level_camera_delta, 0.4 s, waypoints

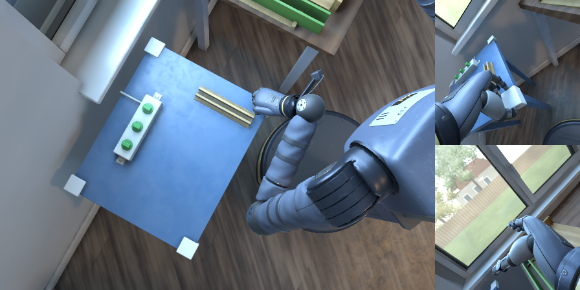R 259 882 569, -98 10 -18, -19 -13 97, 96, tips 15 -12 123, 21 106 124, 4 106 125, -13 107 122, -28 104 102. L 153 1193 243, -3 100 -7, 88 -1 -47, 29, tips 15 -16 124, 15 -75 125, 7 -45 63, -10 -43 56, -22 -42 51. Base. Camera 1210, 1 99 10, 100 -1 0

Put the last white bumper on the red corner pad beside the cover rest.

R500500500 L499500500500500500505t499504500i500496500m500500500r500500501l501500501 B500500500
